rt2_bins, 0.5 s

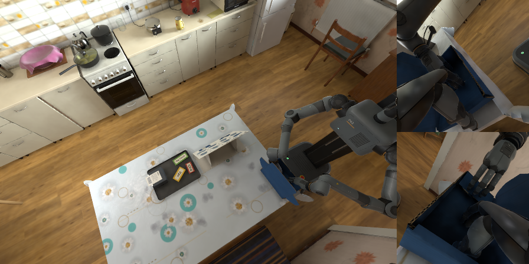R 596 -33 20, 8 1 -100, -4 100 1, 47, tips 17 15 124, 26 78 125, 6 78 124, -15 79 121. L 544 126 82, 14 23 -96, -13 97 21, 83, tips 17 1 125, 28 -95 126, 6 -102 125, -17 -100 121. Base. Camera 1182 35 1403, -13 -43 -89, -90 42 -7

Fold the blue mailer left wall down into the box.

0 128 128 128 128 128 128 124 128 128 128 128 128 128 128 128 128 128 128 128 128 124 122 131 129 128 160 129 113 126 128 138 127 128 134 127 129 134 128 128 128 128
